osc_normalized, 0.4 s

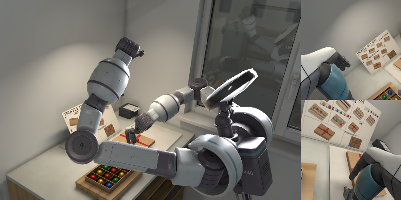R 685 -51 965, -1 -2 -100, 92 -39 0, 15, tips 22 33 153, 23 83 155, 9 54 92. L 620 192 1435, 0 0 -100, -100 0 0, 119, tips 21 14 152, 30 -130 154, 6 -130 154. Base. Camera -295 1077 1971, 55 -72 -42, -77 -63 7

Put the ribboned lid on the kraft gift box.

[0.141, -0.201, -0.014, -0.003, -0.012, -0.467, 0.74, 0.000, 0.000, 0.000, 0.000, 0.000, 0.000, 0.000, 0.000, 0.000, 0.000, 0.000, 0.000, 0.000, 0.000, 0.000, -1.00, 0.000, 0.000, 0.000, 0.000, 0.000, 0.000, 0.000, 0.000, 0.000, 0.000, 0.000, 0.000]
